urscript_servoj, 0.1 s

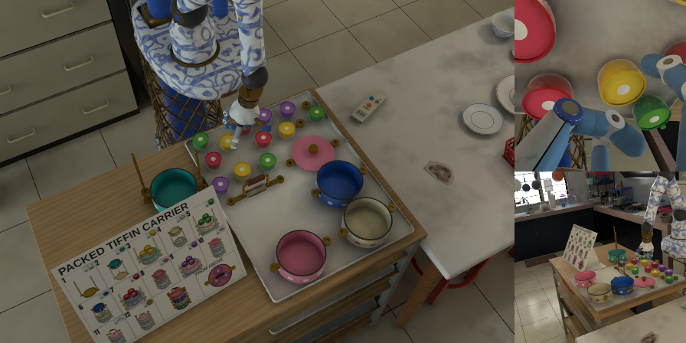R joints -25 30 -17 135 -10 22 121, 365 0 56, -5 -21 -98, -21 -95 22, 66, tips 0 27 99, 42 24 149, -41 23 149. Torso joints 581. Base. Camera 1308 -420 1419, -49 25 -84, 46 89 -1
servoj([-0.4309, 0.5152, -0.2908, 2.3491, -0.1684, 0.3859, 2.1142])
rq_move(137)
set_thumb([0.000, 0.027, 0.099])
set_index([0.042, 0.024, 0.149])
set_middle([-0.041, 0.023, 0.149])
set_torso([0.581])
set_base([0.000, 0.000, 0.0000])

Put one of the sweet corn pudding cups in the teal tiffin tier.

servoj([-0.4164, 0.5564, -0.2898, 2.3601, -0.1662, 0.3314, 2.1068])
rq_move(148)
set_index([0.037, 0.021, 0.147])
set_middle([-0.036, 0.020, 0.147])
